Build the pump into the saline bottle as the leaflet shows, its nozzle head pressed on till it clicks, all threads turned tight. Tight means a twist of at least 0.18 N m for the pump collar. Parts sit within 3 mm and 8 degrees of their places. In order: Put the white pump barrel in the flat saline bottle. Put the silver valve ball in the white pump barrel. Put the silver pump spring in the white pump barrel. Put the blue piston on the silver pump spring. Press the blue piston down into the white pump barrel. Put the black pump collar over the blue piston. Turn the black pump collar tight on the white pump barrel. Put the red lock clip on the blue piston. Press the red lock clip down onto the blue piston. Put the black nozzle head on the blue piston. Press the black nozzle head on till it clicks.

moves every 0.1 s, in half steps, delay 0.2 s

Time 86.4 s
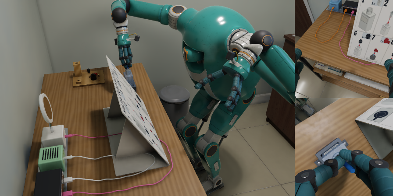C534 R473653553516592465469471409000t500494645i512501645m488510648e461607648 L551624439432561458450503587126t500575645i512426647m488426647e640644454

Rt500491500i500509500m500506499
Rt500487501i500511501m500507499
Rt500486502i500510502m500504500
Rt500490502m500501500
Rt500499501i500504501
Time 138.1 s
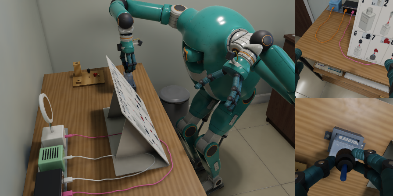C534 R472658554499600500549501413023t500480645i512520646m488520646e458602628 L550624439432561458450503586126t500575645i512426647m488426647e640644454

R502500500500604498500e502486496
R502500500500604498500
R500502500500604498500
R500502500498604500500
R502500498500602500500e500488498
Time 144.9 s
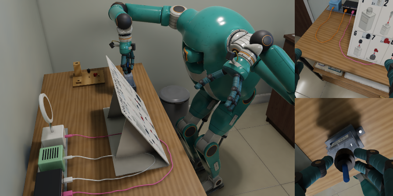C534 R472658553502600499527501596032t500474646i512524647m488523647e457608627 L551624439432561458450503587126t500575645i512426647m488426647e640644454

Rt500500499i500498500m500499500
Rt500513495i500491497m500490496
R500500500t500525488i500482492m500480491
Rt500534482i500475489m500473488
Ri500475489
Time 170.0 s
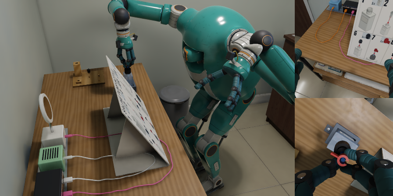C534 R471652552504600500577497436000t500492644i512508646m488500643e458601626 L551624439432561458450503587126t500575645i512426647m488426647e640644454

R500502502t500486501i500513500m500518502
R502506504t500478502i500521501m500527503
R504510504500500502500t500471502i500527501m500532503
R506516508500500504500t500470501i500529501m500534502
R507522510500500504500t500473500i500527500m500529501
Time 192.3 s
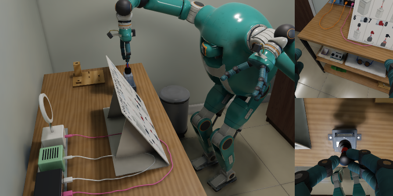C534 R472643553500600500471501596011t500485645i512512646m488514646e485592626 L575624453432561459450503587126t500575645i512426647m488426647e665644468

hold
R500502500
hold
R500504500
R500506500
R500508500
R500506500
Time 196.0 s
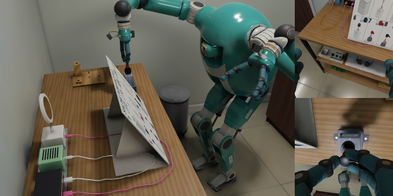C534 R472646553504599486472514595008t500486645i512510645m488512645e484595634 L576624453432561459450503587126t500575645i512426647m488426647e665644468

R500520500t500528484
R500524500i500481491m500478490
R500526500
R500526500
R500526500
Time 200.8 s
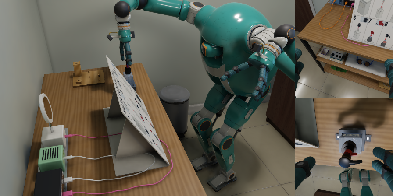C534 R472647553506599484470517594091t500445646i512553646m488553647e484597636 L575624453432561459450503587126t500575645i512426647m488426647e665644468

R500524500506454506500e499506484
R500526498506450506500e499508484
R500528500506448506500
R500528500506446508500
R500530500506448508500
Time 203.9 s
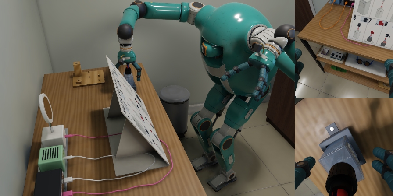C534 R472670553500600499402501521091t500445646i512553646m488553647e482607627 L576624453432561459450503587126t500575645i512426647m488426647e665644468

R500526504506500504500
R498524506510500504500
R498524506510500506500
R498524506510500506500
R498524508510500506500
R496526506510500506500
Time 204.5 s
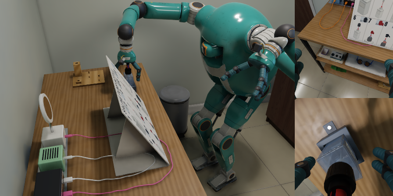C534 R471670554497600502402497521091t500445646i512553646m488553647e482606626 L576624453432561459450503587126t500575645i512426647m488426647e665644468

R498528506510500506500
hold
R500530504
hold
hold
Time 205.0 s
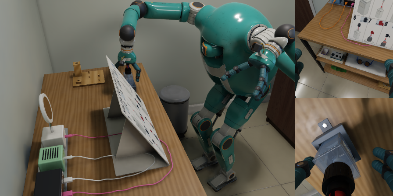C534 R470671554493600507403492521091t500445646i512553646m488553647e483606624 L576624453432561459450503587126t500575645i512426647m488426647e665644468

hold
hold
hold
R500522504
R500516504
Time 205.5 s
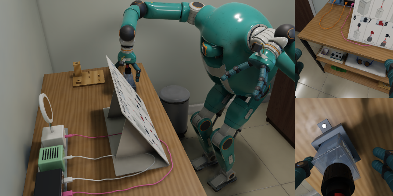C534 R470671554493600507403492521091t500445646i512553646m488553647e483606624 L576624453432561459450503587126t500575645i512426647m488426647e665644468

R500506504502500500500
R502494502500500498500
R506474498496500494500
R508458496490500492500
R506460496490500494500
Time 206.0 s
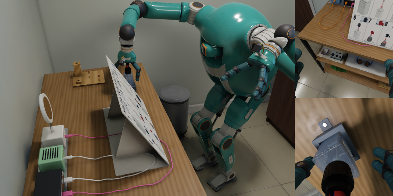C534 R470670555494600507403493521091t500445646i512553646m488553647e483606625 L575624453432561459450503587126t500575645i512426647m488426647e665644468

R504472498492500494500
R502486498
hold
hold
hold
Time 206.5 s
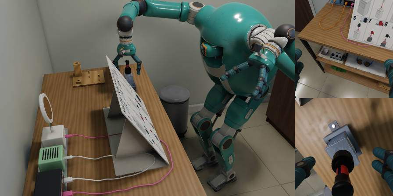C534 R472661554500600500402500521091t500445646i512553646m488553647e483603628 L575624453432561459450503587126t500575645i512426647m488426647e665644468

hold
hold
R500502500
hold
R500502500
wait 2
R500498500500508500500t500510500i500491500m500492500
R500492500500518500500t500514500i500487500m500489500
R500484498500530500500t500512500m500489500
R500480498500540500500i500495501m500495500e504480500
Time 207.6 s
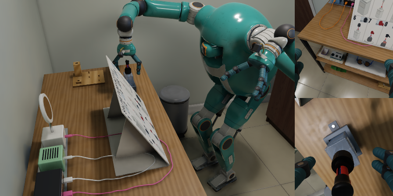C534 R472661554500600500403500524089t500446646i512552646m488552647e483603628 L575624453432561459450503587126t500575645i512426647m488426647e665644468

R500480498500546500500t500503500i500496501m500495500
R500478500500548500500t500492500i500499500m500499500
R500478500500546498500t500505499i500489499m500488499
R500478498498546500500t500502500i500498500m500498500
R500478498500546500500t500513498i500493499m500493499
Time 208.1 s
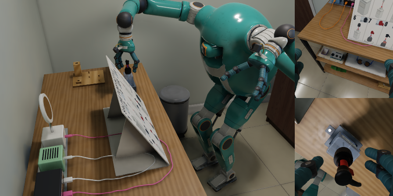C534 R472656553500600500418500558066t500457646i512541647m488541647e483599627 L575624453432561459450503587126t500575645i512426647m488426647e665644468

R502478498500546500500t500501500i500503500m500503500
R502478498500546500500i500503500
R500480500500544498500
R500484500500534498500e504486496
R500490498500522500500e504486498
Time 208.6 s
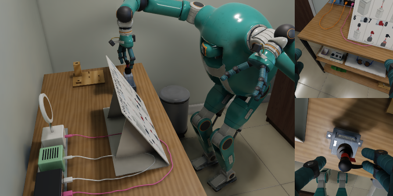C534 R472650553500600500451500587058t500462645i512537646m488537646e484596627 L575624453432561459450503587126t500575645i512426647m488426647e665644468

R500494498500512500500
R500500500500504500500
hold
hold
R500500500t500504500i500496500m500496500
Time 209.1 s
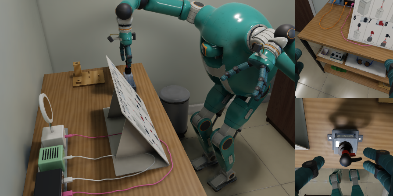C534 R472647553500600500468500595061t500460646i512539647m488539646e485594626 L575624453432561459450503587126t500575645i512426647m488426647e665644468

Rt500505500i500495500m500495500
Rt500505500
Rt500505500i500495500m500495500
Rt500505500i500495500m500495500
Rt500505500i500495500m500495500
Rt500505500i500495500m500495500
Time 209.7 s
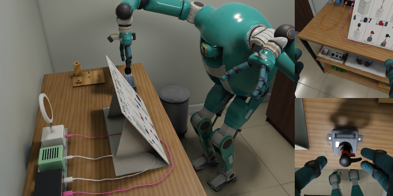C534 R472647553500600500468500595052t500465646i512534647m488534646e485594626 L575624453432561459450503587126t500575645i512426647m488426647e665644468

Rt500505500i500495500m500495500
Rt500505500i500495500m500495500
Rt500505500i500495500m500495500
Rt500505500i500495500m500495500
Rt500505500i500495500m500495500
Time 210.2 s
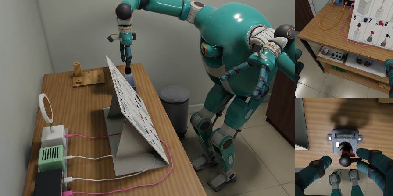C534 R472647553500600500468500595038t500472646i512527647m488527646e485594626 L575624453432561459450503587126t500575645i512426647m488426647e665644468

Rt500505500i500495500m500495500
Rt500505500i500495500m500495500
Rt500505500i500495500m500495500
Rt500505500i500495500m500495500
Rt500505500i500495500m500495500
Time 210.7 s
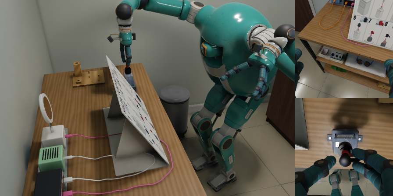C534 R472647553500600500468500595025t500479646i512521647m488521646e485594626 L575624453432561459450503587126t500575645i512426647m488426647e665644468

Rt500505500i500495500m500495500
Rt500505500i500495500m500495500
Rt500500499i500494500m500498500
Rt500503498i500498499m500498499
Rt500507497i500496498m500496498
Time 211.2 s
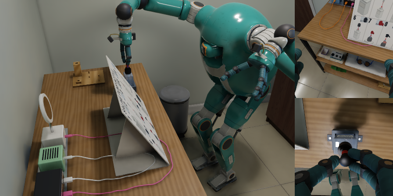C534 R472647553500600500468500595012t500485646i512514647m488515647e485594626 L575624453432561459450503587126t500575645i512426647m488426647e665644468

Rt500509497m500495498
Rt500507498m500496499
Ri500496498
Ri500495498m500495498
hold
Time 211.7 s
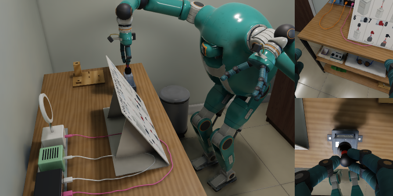C534 R472647553500600500468500595010t500487645i512514647m488514646e485594626 L575624453432561459450503587126t500575645i512426647m488426647e665644468

hold
hold
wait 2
Rt500507497
hold
Ri500494498
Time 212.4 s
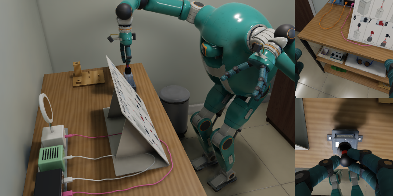C534 R472647553500600500468500595010t500486645i512513647m488514646e485594626 L575624453432561459450503587126t500575645i512426647m488426647e665644468

hold
Rm500494498
hold
R500498500500502500500
R500498500500504500500
R500498500500506500500
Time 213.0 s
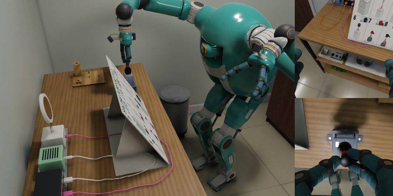C534 R472647553500600500468500595010t500487645i512513647m488514646e485594626 L575624453432561459450503587126t500575645i512426647m488426647e665644468

R500496500500506500500
R500496500500506500500
Rt500508497
R500498500500502500500
hold
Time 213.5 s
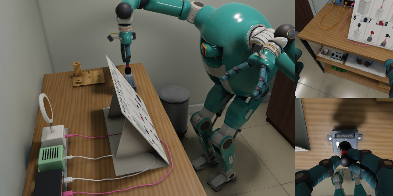C534 R472646553500600500473500596010t500487645i512513647m488514646e485593626 L575624453432561459450503587126t500575645i512426647m488426647e665644468

R500500500
hold
Rt500509497i500492497m500492497
R500502500t500511495i500490496m500490496
R500504500
R500504500t500511495
R500504500
R500504500
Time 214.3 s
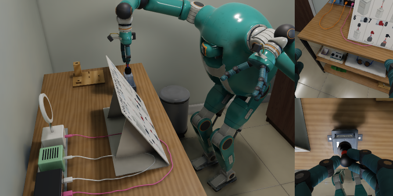C534 R472647553500600500474500596009t500487645i512513646m488513646e485593626 L575624453432561459450503587126t500575645i512426647m488426647e665644468

hold
hold
hold
hold
hold
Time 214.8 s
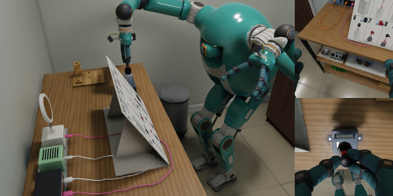C534 R472647553500600500474500596008t500488645i512513646m488513646e485594626 L575624453432561459450503587126t500575645i512426647m488426647e665644468

R500498500
hold
hold
hold
Rt500512495i500489496m500489496
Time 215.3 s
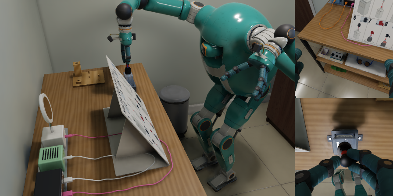C534 R472647553500600500474500596008t500488645i512513646m488513646e485594626 L575624453432561459450503587126t500575645i512426647m488426647e665644468

R500502500t500513495
R500506500m500488496
R500508500
R500506500
R500506500
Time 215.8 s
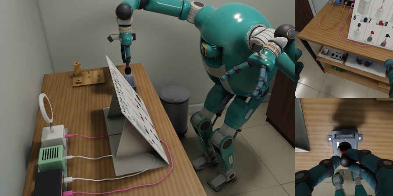C534 R472648553500600500474500596008t500488645i512512646m488513646e485594626 L575624453432561459450503587126t500575645i512426647m488426647e665644468

hold
R500506500
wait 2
R500504500t500512495i500491496m500491496
R500502500t500511496i500492497m500491497
R500498500t500510496m500492497
R500494500i500493497
R500490500t500509496m500492497
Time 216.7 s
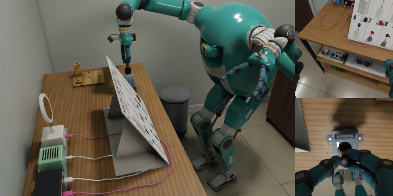C534 R472648553500600500474500596008t500487645i512512646m488513646e485594626 L575624453432561459450503587126t500575645i512426647m488426647e665644468

R500488500
R500490500m500493497
R500494500
Ri500494498
R500498500
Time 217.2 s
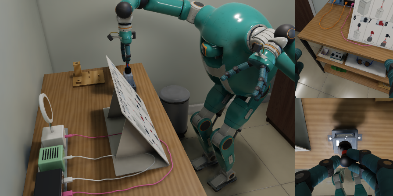C534 R472646553500600500474500596008t500487645i512512646m488513646e485593626 L575624453432561459450503587126t500575645i512426647m488426647e665644468

hold
hold
hold
R500502500
hold
R500504500
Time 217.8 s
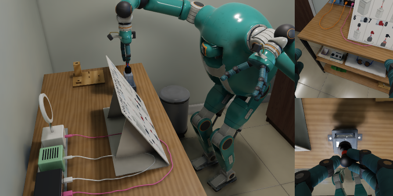C534 R472645553500600500474500596009t500487645i512513646m488513646e485593626 L575624453432561459450503587126t500575645i512426647m488426647e665644468

R500506500
R500506500
R500506500
R500508500
R500508500
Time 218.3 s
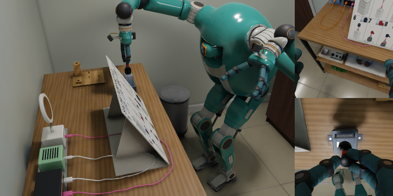C534 R472646553500600500474500596009t500487645i512513646m488513646e485594626 L575624453432561459450503587126t500575645i512426647m488426647e665644468

R500506500
R500504500
hold
hold
hold
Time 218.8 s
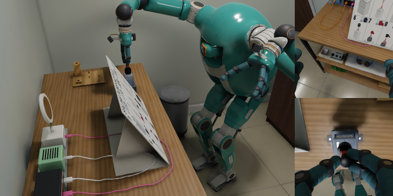C534 R472648553500600500474500596008t500487645i512513646m488513646e485594626 L575624453432561459450503587126t500575645i512426647m488426647e665644468

R500502500
Rt500506498i500494498m500494498
Rt500502499i500498499m500498499
Rt500499500i500501500m500501500
Rt500498500i500502500m500502500
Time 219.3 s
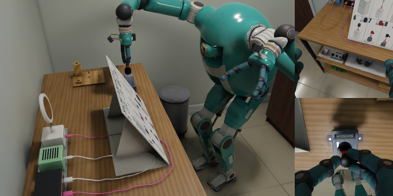C534 R472648553500600500474500596009t500487645i512513646m488513646e485594626 L575624453432561459450503587126t500575645i512426647m488426647e665644468

Rt500497500i500504500m500503500
R500502500t500496500i500505500m500504500
Rt500488500i500511500m500512500
Rt500481500i500518500m500519500
Rt500480500i500520500m500519500
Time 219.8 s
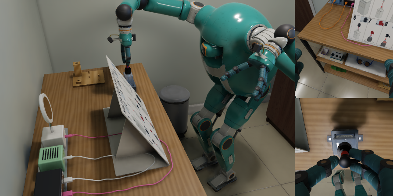C534 R472648553500600500474500596017t500483645i512517646m488517646e485594626 L575624453432561459450503587126t500575645i512426647m488426647e665644468

hold
Ri500508500m500507500
Rt500497500
hold
hold
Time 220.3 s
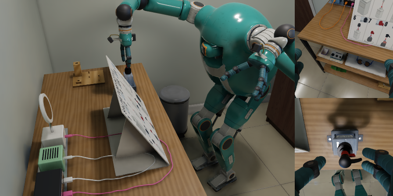C534 R472648553500600500474500596059t500462645i512537646m488537646e485594626 L575624453432561459450503587126t500575645i512426647m488426647e665644468

hold
R500492500
R500482500
R500472500
R502466500
R500470500
R500478500
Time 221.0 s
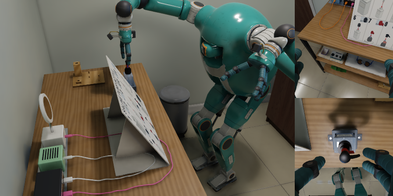C534 R472644553500600500474500596059t500461645i512538646m488537646e485593626 L575624453432561459450503587126t500575645i512426647m488426647e665644468

R500488500
hold
hold
hold
R500494500
R500484500
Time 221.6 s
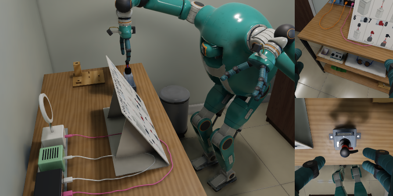C534 R472639553500600500474500596059t500461645i512538646m488537646e486591625 L575624453432561459450503587126t500575645i512426647m488426647e665644468

R500472500
R500464500
R502460500e508478494
R500462500e510476499
R500470500
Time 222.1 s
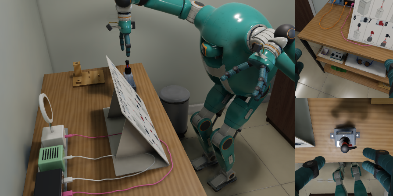C534 R472633553500600500474500596059t500461645i512538646m488537646e487589625 L575624453432561459450503587126t500575645i512426647m488426647e665644468

R500480500
hold
hold
R500500500
hold
